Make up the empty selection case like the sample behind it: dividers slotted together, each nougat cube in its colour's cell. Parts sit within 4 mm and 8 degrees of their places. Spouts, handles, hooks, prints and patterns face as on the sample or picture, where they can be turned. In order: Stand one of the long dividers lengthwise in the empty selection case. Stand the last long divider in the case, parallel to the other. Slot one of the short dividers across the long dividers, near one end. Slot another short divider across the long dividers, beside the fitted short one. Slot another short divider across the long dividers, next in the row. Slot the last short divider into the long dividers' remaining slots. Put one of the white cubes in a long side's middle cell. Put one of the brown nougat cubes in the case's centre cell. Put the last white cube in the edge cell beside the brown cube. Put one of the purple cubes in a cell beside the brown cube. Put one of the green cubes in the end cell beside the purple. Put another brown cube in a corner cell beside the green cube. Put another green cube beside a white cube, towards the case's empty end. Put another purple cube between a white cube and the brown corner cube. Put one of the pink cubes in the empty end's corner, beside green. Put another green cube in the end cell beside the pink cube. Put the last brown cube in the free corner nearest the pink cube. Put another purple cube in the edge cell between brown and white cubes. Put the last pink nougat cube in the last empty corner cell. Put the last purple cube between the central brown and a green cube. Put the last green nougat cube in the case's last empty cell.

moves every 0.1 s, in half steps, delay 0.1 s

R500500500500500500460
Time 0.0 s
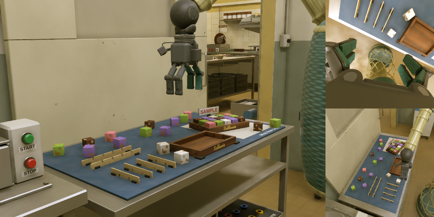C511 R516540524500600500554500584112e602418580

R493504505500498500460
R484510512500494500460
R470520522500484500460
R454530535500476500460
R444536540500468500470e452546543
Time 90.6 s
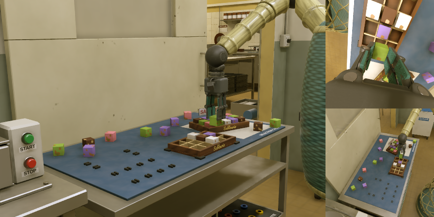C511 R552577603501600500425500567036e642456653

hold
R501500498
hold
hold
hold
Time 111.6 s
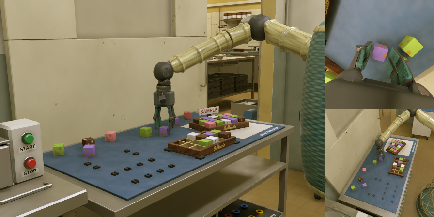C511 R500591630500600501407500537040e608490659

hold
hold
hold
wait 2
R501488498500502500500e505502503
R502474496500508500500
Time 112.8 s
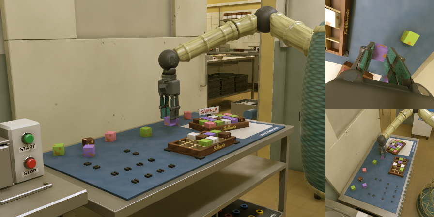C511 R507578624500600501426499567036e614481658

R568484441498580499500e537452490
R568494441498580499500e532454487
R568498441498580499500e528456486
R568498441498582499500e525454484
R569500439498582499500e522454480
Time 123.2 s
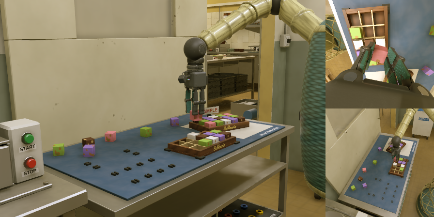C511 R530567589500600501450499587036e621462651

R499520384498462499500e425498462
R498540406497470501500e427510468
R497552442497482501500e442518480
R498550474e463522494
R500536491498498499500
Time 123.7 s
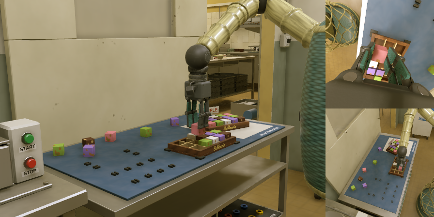C511 R529575563500600501426499567036e602462641

R501518498
hold
R501502498
hold
hold
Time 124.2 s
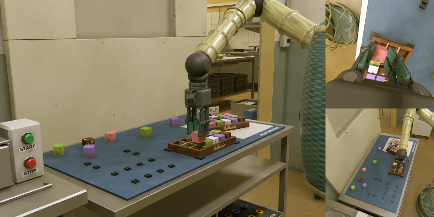C511 R530580562500600500425500566036e599464641

hold
R497512496500502500500
R495528493
R497540494
R499544497e479522500
R500536500
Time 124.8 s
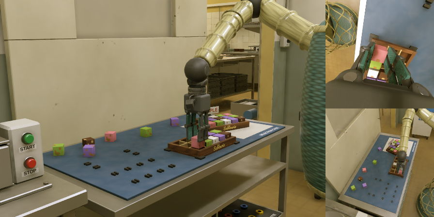C511 R529585561500600500426500567036e595466640

R500526500500500500516
R498512499
hold
hold
hold
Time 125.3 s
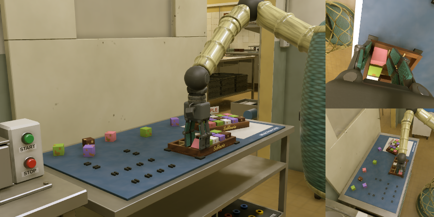C511 R529591561500600501426500567052e593469640

R500500500
hold
hold
R502494501494500506500
R504488502487500511500
R506486506482500517500e559520550
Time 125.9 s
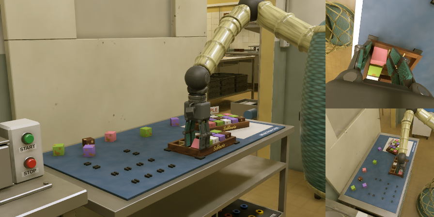C511 R529591561499600499426500567052e594469641

R507488508477500522496e572532561
R507492508474500523500e579540565
R506494506472500523500
R506498506472500523500
R504498505474500523500
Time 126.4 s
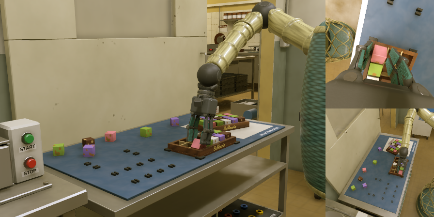C511 R531588562480595477426500567048e613478656

R503502504482500517500
R502502501489500512500
R502502501494500506500
hold
hold
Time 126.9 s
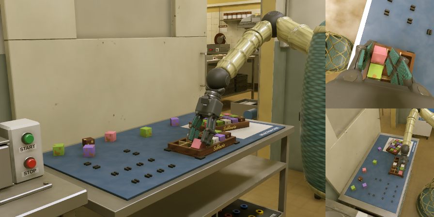C511 R532588563467587463426500567048e625486664

hold
hold
R499500497
R499502497500500500487
hold
hold
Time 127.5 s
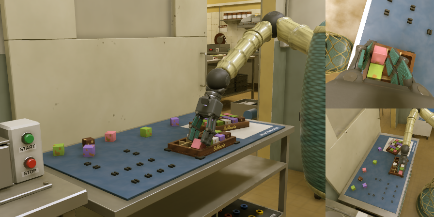C511 R531588563467587463426500567048e625487664

R498500499
hold
hold
hold
hold
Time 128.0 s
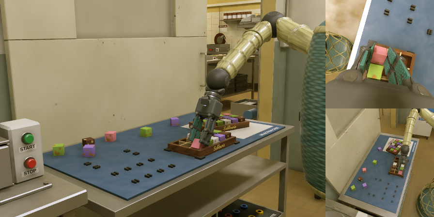C511 R531588563467587463426500567036e624487664

hold
hold
R498492499502500496500
R496486498506500492500e485482490
R495482493516500486500e461462472
R494482490525500479500e439444454
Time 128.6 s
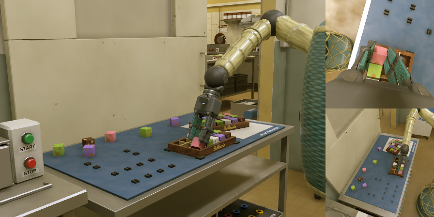C511 R531586563470589467426501567036e623485663

R491484491528500474500
R491488491528500474500
R491494491529500475500
R493500492530500473500e419456427
R493502492530500473500e421468431
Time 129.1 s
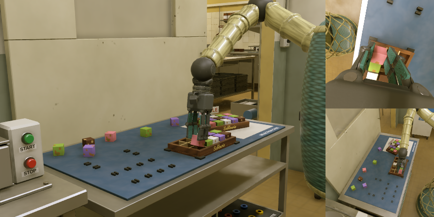C511 R529584561492599492426500567036e604469648

R493502492527500476500
R495502493522500480500
R497502496516500486500
R498502499508500493500
hold
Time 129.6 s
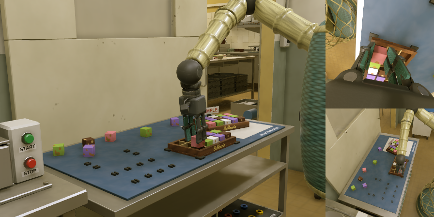C511 R528585559511599512426500567036e587463631

hold
hold
hold
hold
hold
R503500499
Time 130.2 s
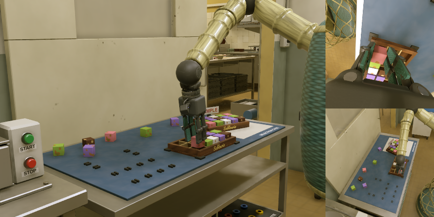C511 R528585560511599512426500567036e586463630

hold
R502502501
R502506501
R500508500
R501508498
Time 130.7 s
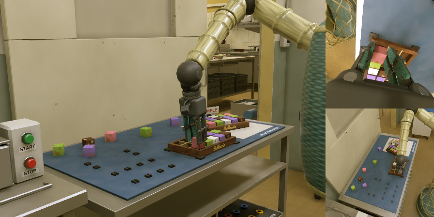C511 R528586560511599512426500567036e587463631

R501506498
R500504500
hold
hold
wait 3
R500506500
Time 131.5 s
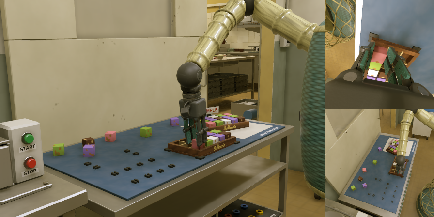C511 R528587560511599512426500567036e586464630

R500512500
R500514500e493510501
R499512497e493510501
R501508498e496506500
R500504500500500500516e497504501
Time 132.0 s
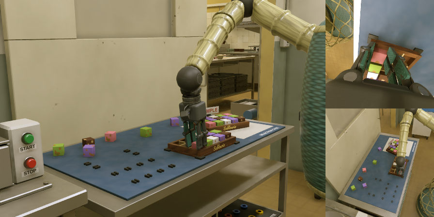C511 R528590560511599512426500567036e584465630

Re500502500
R500502500
hold
hold
hold
R500486500
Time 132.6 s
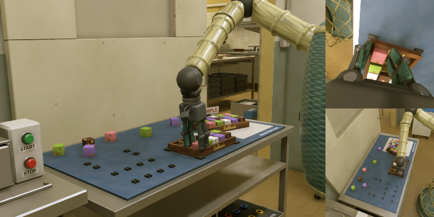C511 R528591560511599512426500567052e584466630

R499470502
R490448510499496502500e527482512
R478436529498492504500e540486523
R454446560495486504500e544502537
R436468581493482505500e537522545
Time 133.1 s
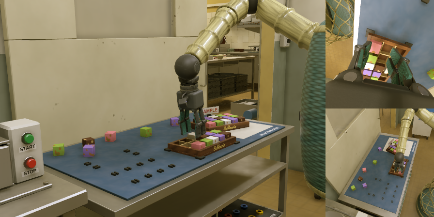C511 R524579564509599511423499564052e590462633

R427486595491480504500e531538548
R425494598491478504500e526544545
R426498596492478507500e519544540
R428498593492478507500e512544533
R436498581493482505500e505540525
